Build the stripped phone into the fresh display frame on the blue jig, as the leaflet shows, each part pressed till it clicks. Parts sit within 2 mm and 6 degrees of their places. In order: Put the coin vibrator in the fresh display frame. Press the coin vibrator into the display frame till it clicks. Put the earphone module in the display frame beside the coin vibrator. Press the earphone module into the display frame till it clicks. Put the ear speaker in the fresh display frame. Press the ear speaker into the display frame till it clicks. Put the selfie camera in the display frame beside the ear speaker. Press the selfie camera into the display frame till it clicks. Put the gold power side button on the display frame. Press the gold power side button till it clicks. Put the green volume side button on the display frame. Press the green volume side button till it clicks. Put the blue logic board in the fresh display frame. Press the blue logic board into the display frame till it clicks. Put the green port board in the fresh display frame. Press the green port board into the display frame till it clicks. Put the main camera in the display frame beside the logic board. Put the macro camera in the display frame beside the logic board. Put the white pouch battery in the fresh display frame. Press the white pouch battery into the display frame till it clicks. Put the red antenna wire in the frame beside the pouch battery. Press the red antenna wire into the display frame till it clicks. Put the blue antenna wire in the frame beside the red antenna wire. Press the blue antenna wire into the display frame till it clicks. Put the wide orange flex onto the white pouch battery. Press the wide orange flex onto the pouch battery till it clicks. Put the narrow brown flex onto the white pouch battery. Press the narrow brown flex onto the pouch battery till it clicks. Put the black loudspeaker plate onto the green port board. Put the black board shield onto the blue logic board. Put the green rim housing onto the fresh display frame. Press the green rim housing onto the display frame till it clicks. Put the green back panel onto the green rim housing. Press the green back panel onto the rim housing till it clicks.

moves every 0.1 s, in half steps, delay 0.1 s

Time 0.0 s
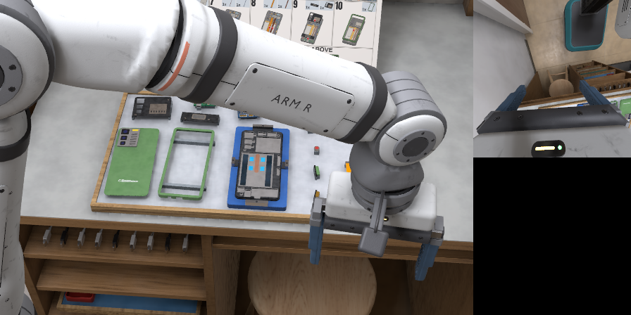C546 R538672369499600500402499518110e457573347

hold
B504500500
B514500500
B523500500
B526500500
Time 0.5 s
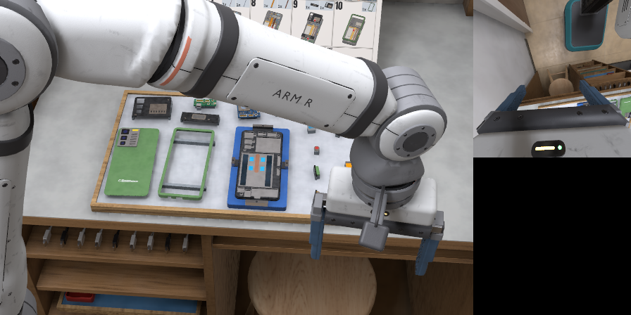C546 R539672372499600500402499518110e458573350

B520500500
hold
hold
hold
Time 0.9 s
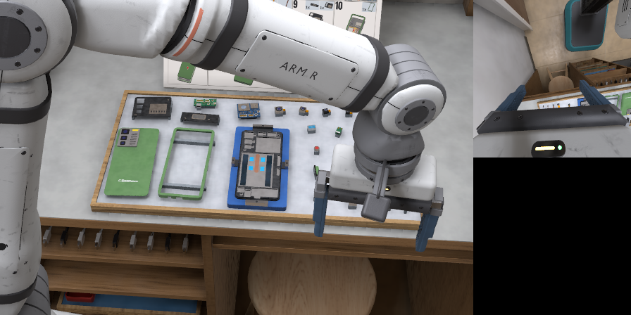C546 R540672379499600500402499518110e459573357

hold
hold
hold
R498504510500500500460
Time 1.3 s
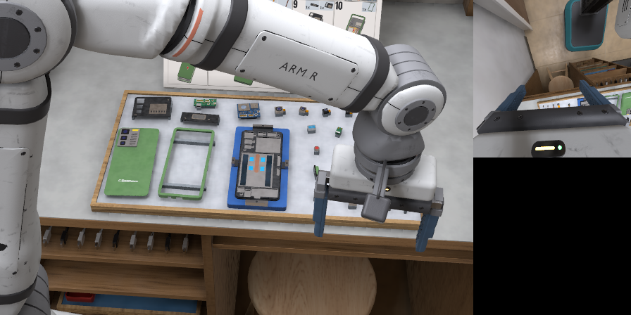C546 R540672379499600500402499518110e459573358

R498510525500498500460
R496518546500498500460
R496522563500498500460
R494530579500498500460
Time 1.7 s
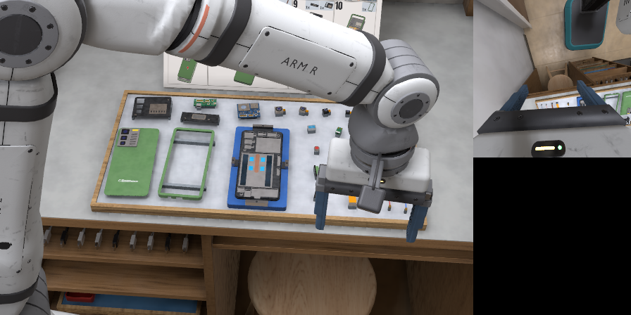C546 R540675385499600500402499517095e460573359

R493534591502498499460
R492538595502496499460
R492538595500496500460
R492538595500496500460
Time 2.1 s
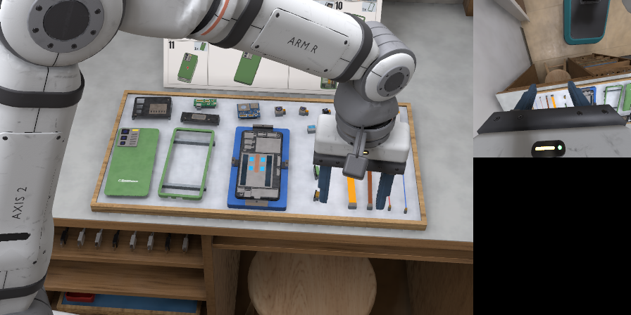C546 R538682404500600500401500515059e465576366

R492540595502498499466
R492540594502498499500
R492542594502496499500
R493542593
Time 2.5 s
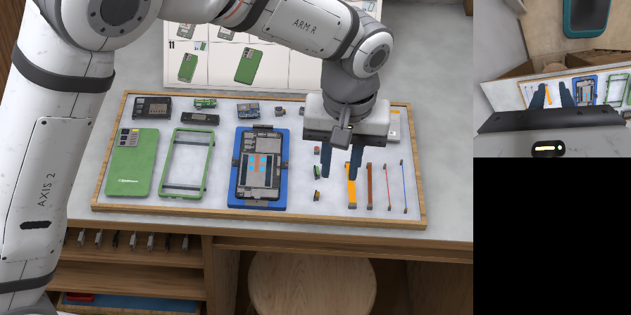C546 R536691423500600499401500514023e471580376

R493544593503496501500
R493546591
R492550589500496500500
R492552589
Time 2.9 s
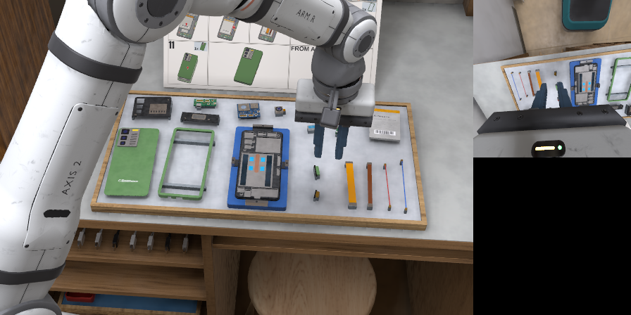C546 R535700442500600500401500511020e477587389

R492556585502496499500
R494558575
R495560566502498499500
R495554548
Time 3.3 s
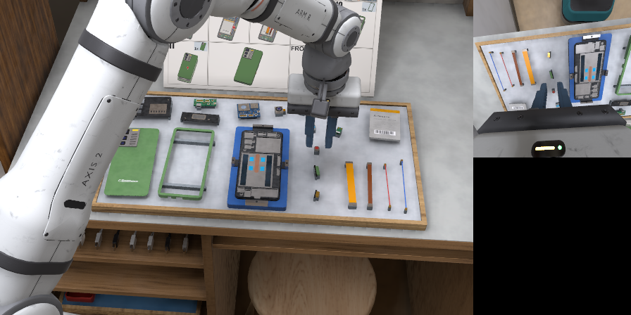C546 R533712459500600500400500509020e481597401

R498548529500498500500
R499532513
R501520506502498499500
hold
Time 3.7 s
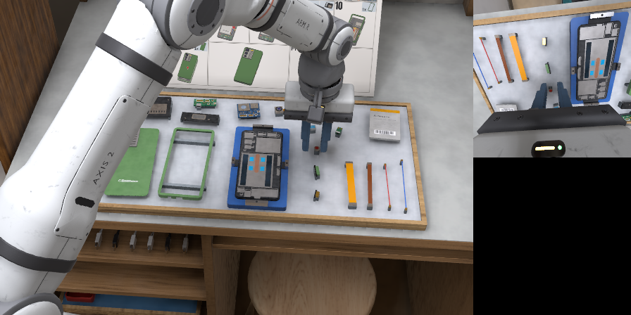C546 R533721464500600499400500508020e484604408

R499502498
hold
R500500500
hold
R502500505
R506502513
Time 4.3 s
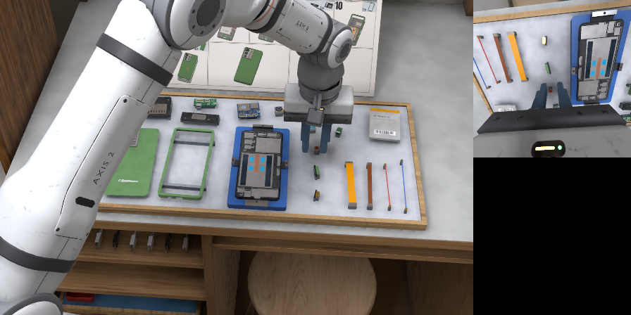C546 R533721464500600500400500507020e484605409

R507504521499500503500
R509508525
R508508518500500500500
R503508507
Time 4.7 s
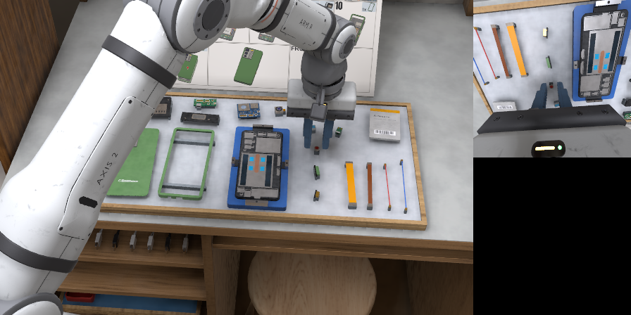C546 R534722468499600500400499507020e485608411

R501502502
hold
hold
R500508500
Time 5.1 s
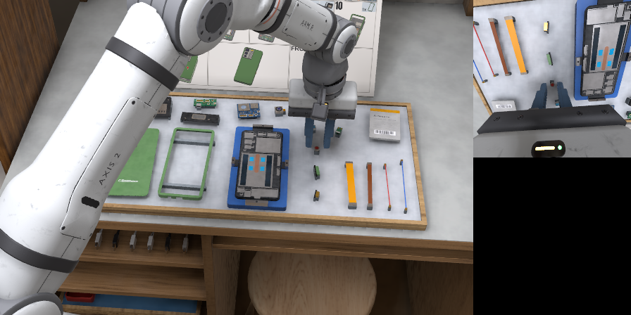C546 R535723469500600500400500507020e486609412

R500516500
R500518500
R500510500
hold
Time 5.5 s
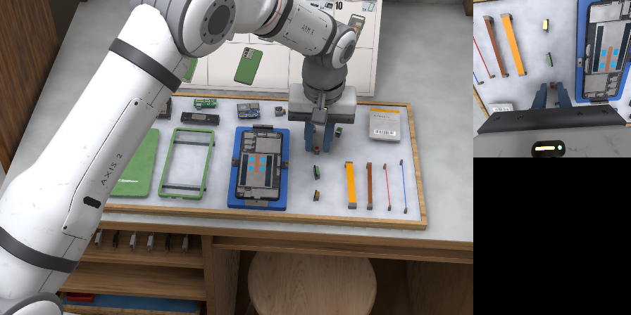C546 R535726469500600500400500507020e486610412

R500500500
R500500500500500500497
R500500500500500500496
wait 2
R500500500500500500497
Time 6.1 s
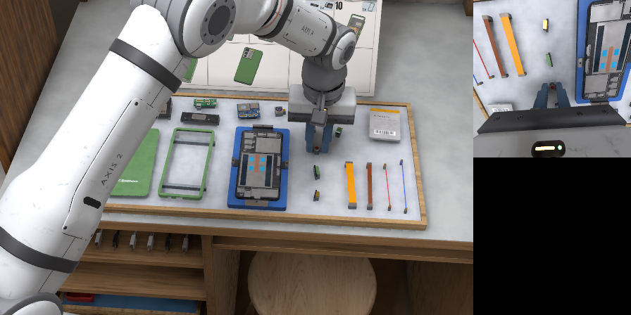C546 R535726469500600500400500507016e487611413

hold
R500498500500500500497
hold
R500498500500500500497
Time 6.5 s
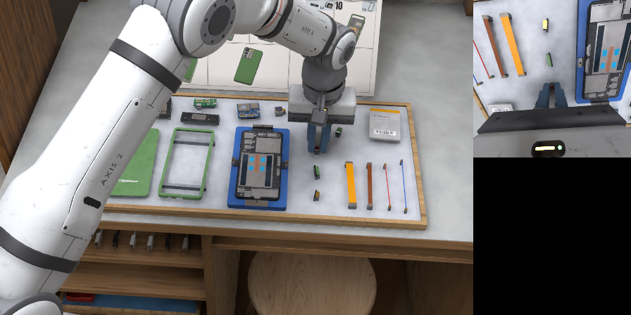C546 R535726469500600500400500507010e487611413

hold
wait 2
R500496500
R500488500
R490480493
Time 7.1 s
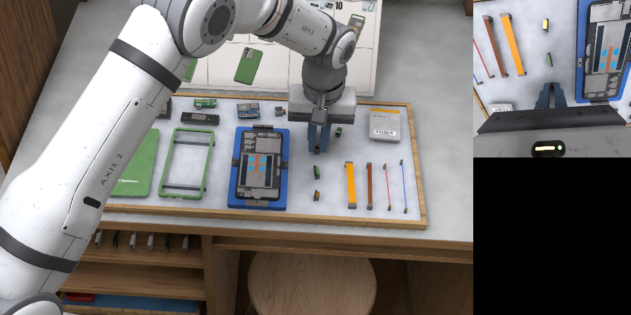C546 R535726469500600500400500507009e487610413

R477472482
R457472467
R435476453
R418484440
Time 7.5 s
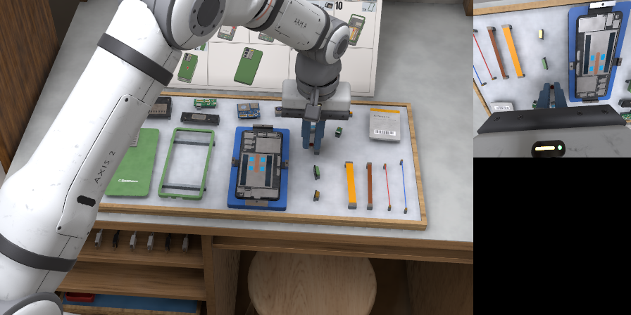C546 R530721466500600500400500507009e483605409

R412492436
R416498435
R420504439
R431510448
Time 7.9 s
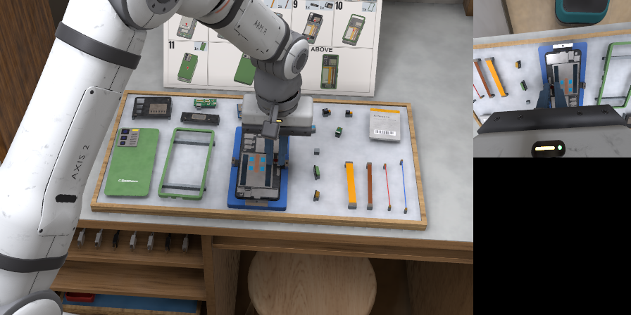C546 R513719454500600500400500507009e474593402

R444514459
R464516473
R480514485
R490510493
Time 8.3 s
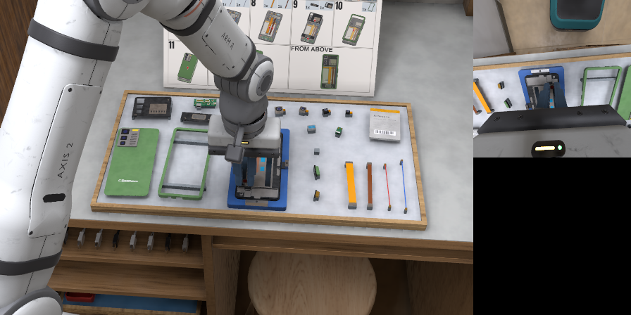C546 R502721445500600500400500507009e468588399

hold
hold
hold
R500504500
R501508502
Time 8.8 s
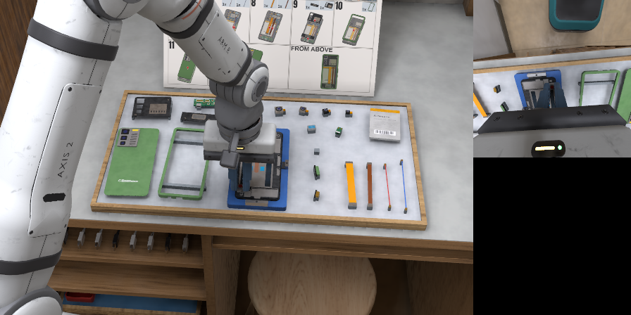C546 R500723444500600500400500507009e468589399

R501510502
R501508502500500500505
hold
hold
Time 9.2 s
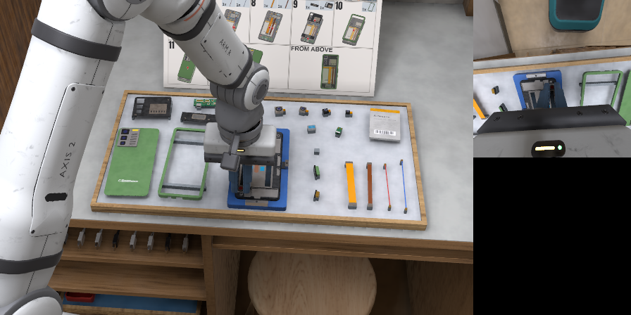C546 R501724444500600499400500507011e469589400

hold
hold
R499494498
R499490498500500500497
hold
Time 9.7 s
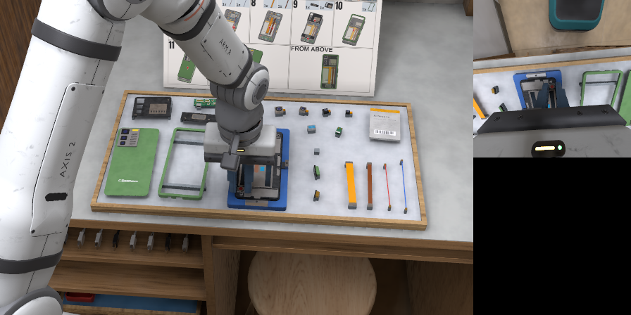C546 R501724444500600500400500507014e469589400

R500496500500500500497
hold
R500498500500500500497
hold
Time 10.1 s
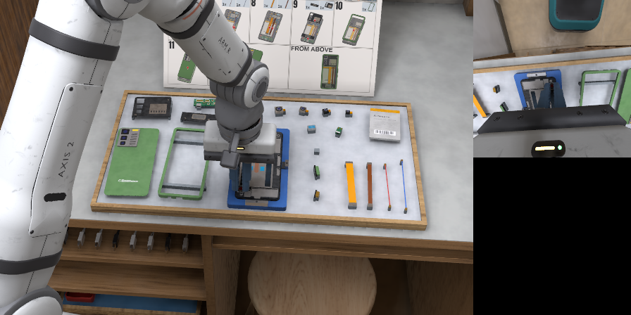C546 R500723444500600500400500507002e469589399

hold
R500504500
R500508500
R500512500
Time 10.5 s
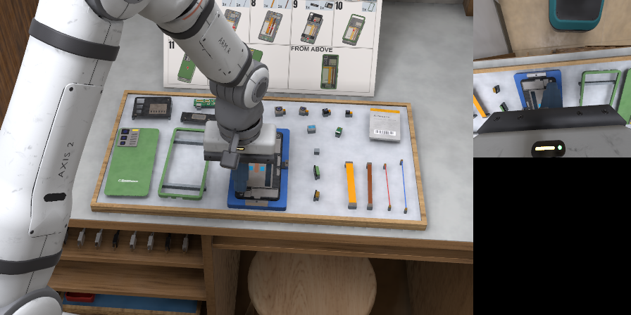C546 R500724444500600500400500507000e469589399

R500514500
hold
hold
R500500500
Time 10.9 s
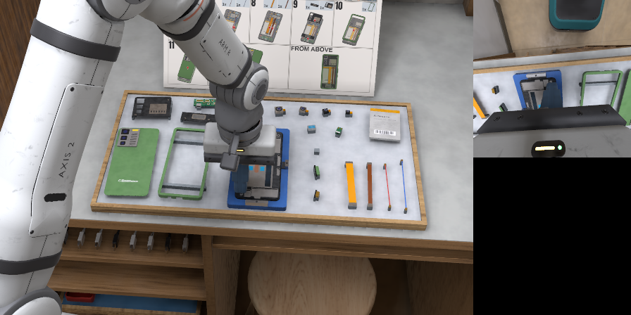C546 R501724444500600500400500507000e469589400

R503486501500500500519
R513476509500502500500
R527470521500506500500
R548476540500510500500
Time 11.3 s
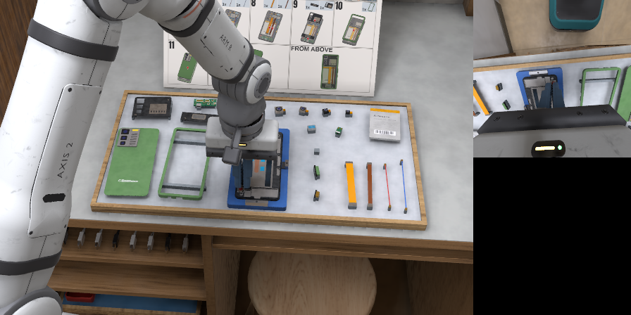C546 R502721445500600500400500508008e468589399

R566482554500512500500
R575488560500514500500
R576492562500516500500
R575496560500518500500
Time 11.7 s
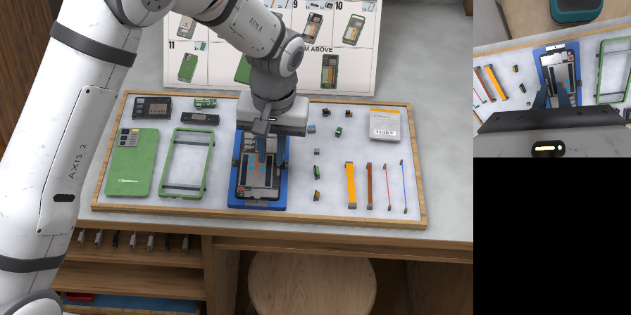C546 R515718456499600499402500517019e473593402

R575500560500518500500
R578504561502518499500
R576506562502518499500
R572510558501518497500
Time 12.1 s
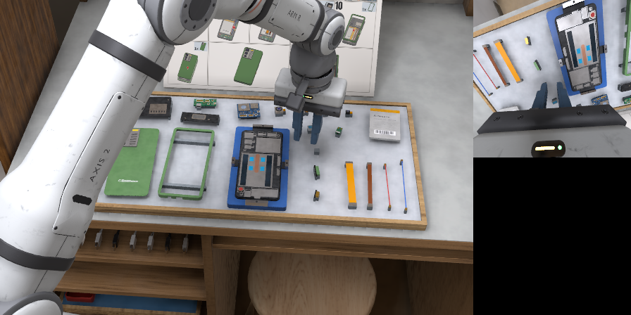C546 R531718469499600499405499530019e482604409

R565512552499516498500
R552516542500512500500
R541518532502510499500
R523518518502508499500
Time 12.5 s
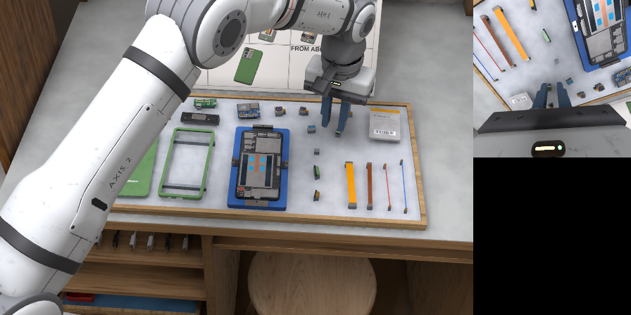C546 R543721479499600499408500540019e489617416

R510514508
R503508503
hold
hold
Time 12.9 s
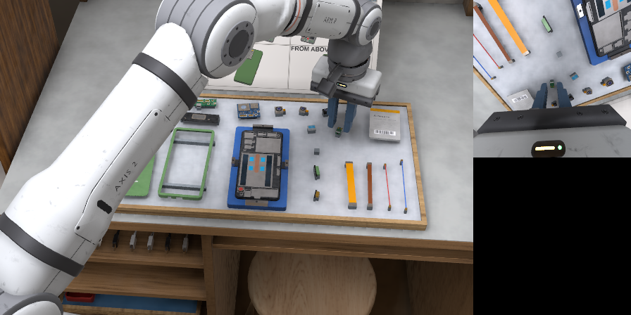C546 R546723481499600499409500542019e492622418

hold
R499506498
R499512498
R499514498
R500510500
